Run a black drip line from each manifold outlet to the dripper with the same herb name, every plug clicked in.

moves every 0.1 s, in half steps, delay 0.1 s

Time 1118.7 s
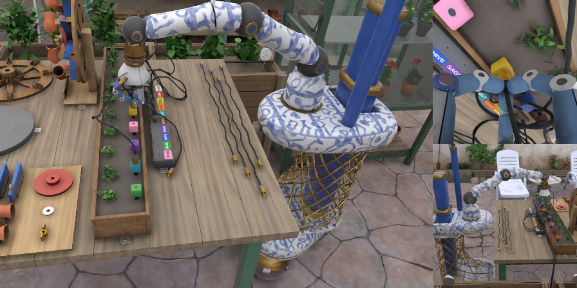C539 R450667502491599507438489578006t500490630i509507631m491506631e533600520

R500496500t500501497i495495494m505496493
R502490499t500491501i508503501m492504500
R504486495t500489501i511505501m490505501
R507482490t500490503i512506503m489506503
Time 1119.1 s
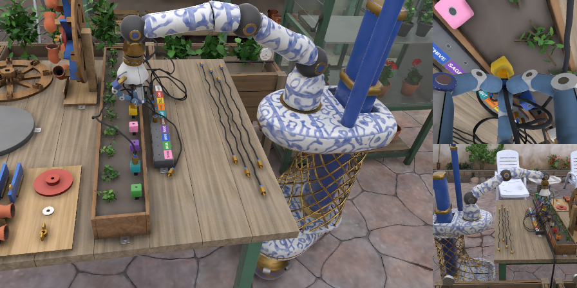C539 R450666502492599507438490578011t500485631i511507630m489507630e532601520

R511480484t500496502i505503502m495503502
R517476480t500499501
R522466473
R526460468
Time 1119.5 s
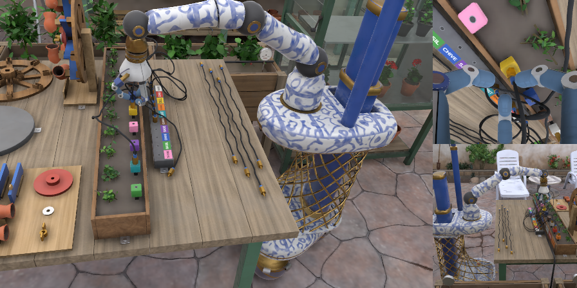C539 R453661498492599507438489578028t500478633i519511633m481511633e535598519

R539464458499502498500
R557468450498502497500
R577474440498504497500
R594478435495506496500
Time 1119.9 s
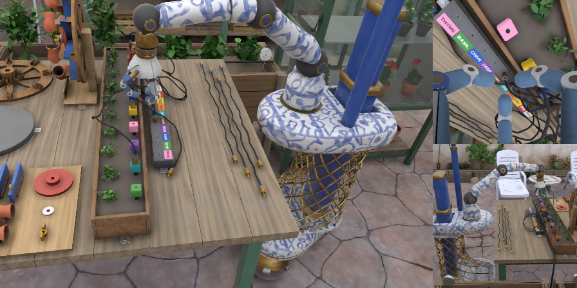C539 R463654488493600506439491579027t500478633i519511633m481511633e541592516

R601484432494508495500
R601492432494508492500
R592514426494510492500
R578538421492510493500
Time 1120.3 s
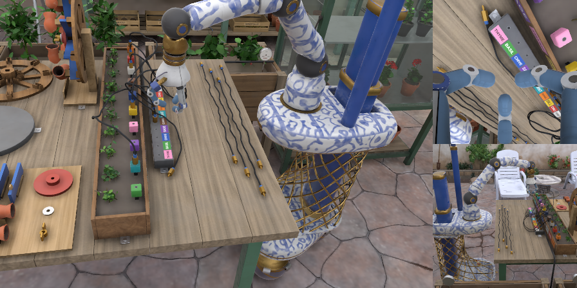C539 R486651473497600503444496582027t500478633i519511633m481511633e555581513

R548568424492510493500
R519592436494508492500
R501598452495506494500
R497592470495506496500
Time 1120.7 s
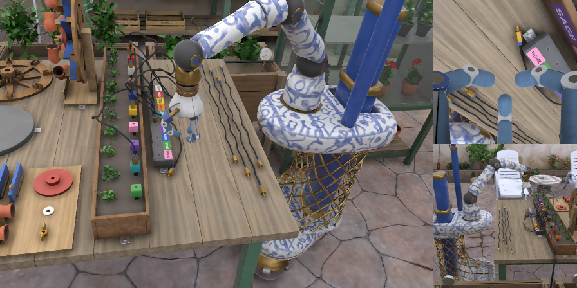C539 R495668458502600499449502586027t500478633i519511633m481511633e558584507

R495578486493504498500
R494560495496502498500
R496532498
R499510498
